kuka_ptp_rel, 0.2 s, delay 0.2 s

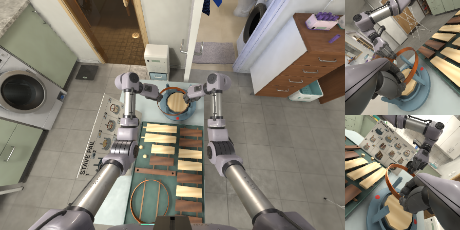R joints 34 -4 76 41 -101 -73, 569 -109 179, 1 11 -99, 6 99 11, 0, tips 16 53 119, 22 64 125, 5 64 125, -12 43 56, -28 40 51. L joints 35 -4 74 40 -100 -84, 582 106 177, 13 -12 -98, 8 99 -11, 0, tips 16 -52 119, 22 -63 125, 5 -64 125, -12 -43 55, -28 -40 50. Torso joints 569. Base. Head 0 69. Camera 217 0 856, 36 0 -93, 0 -100 0

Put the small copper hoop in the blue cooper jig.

R: PTP_REL {A1 0.12, A2 0.00, A3 -0.16, A4 -0.01, A5 0.06, A6 -0.04}
L: PTP_REL {A1 0.13, A2 0.02, A3 -0.15, A4 0.01, A5 0.05, A6 -0.04}
SET_base({forward 21.6, left 2.4, turn_left -1.74})
